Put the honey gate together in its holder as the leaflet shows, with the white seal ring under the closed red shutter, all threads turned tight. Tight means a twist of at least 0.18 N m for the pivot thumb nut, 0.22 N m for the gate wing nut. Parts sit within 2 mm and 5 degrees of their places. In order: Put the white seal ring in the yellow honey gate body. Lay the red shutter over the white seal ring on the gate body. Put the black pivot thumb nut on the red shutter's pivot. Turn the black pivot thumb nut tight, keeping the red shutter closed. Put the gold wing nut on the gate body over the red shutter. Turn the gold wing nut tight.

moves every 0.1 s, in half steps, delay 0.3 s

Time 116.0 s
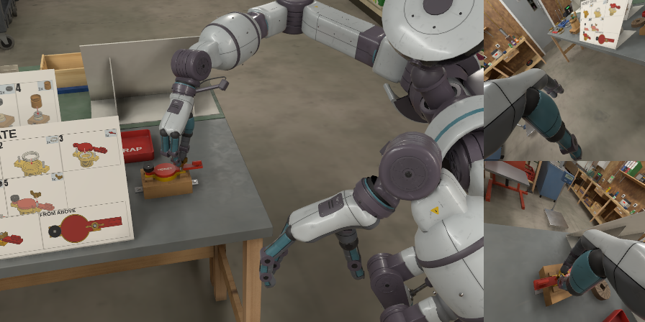C533 R459710573499600497450497414000t521542653i525571654m509554587e543647683 L528667420500600501600500500119t521514652i530370654m506370654e624689374

R500506498500564500500t502504499m500501497e492524496 Le496502500
R500506498502568500500
R498506498502576500500t502502500i499502501m500501500
R500506498502584500500i499503501m500500502e457490455
R500506496502596500500t502501500i499504501m500499504
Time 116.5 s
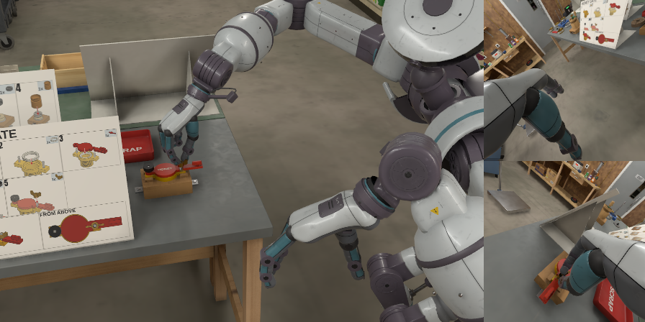C533 R459710573498600497412497453000t519543652i525568653m509555582e545644685 L528667420501600501600499500119t521514652i530370654m506370654e624689374

R498508498504608500500t503501500m500499505e426480414
R498508498504616498500t503500500m500500504e418488398
R498506498506620498500i500501500m500500503e415492384
R500508496506620496500m500500503e423470374 Le502502500
R500506496506620496500i500501500e437424361
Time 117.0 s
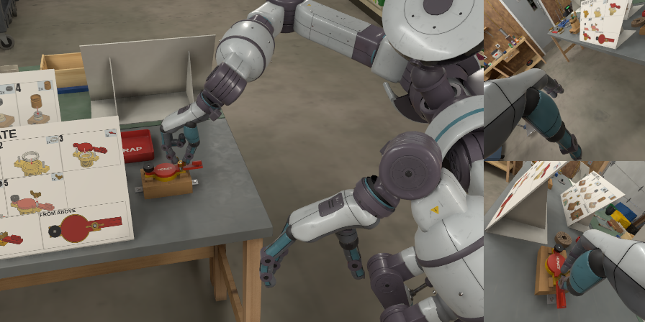C533 R459710573496600499405497531001t518542653i524572654m509554586e534642674 L528667420501600500600499500119t521514652i530370654m506370654e624689374

R500502498506592498500t503504500i500498500e461416389
R500500498506548498500t503506499i500495499m500500498
Rt503507499i501493498m500500496
R498502502t503505499i501494498
Rt503503499i501496499m500500496
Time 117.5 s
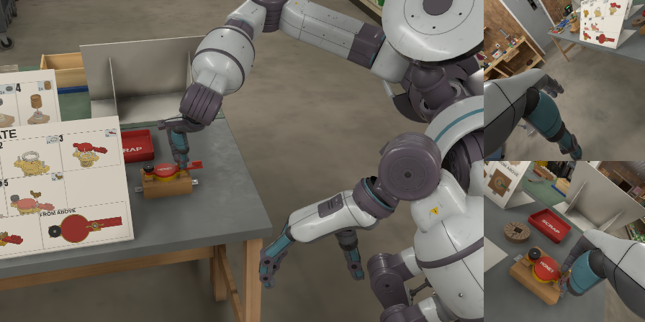C533 R459711573497600502466497594003t519541653i524574655m509554589e519631646 L528667420501600500600499500119t521514652i530370654m506370654e624689374

Rt502503499i500498499m500500499
R500496498500468500500t501501500i500499500
R500490500500422500500t500500501i500499500m500500502e538480563
R500482502500390500500t500499500i500500499e558476595
R502480502498382502500t500499500i500501500e571490612
